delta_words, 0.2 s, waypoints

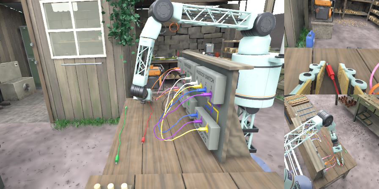R 33 468 1266, 20 50 84, 97 0 -23, 32. Camera 494, -1 32 95, 100 4 0

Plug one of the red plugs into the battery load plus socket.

R right 0 tipaway 0
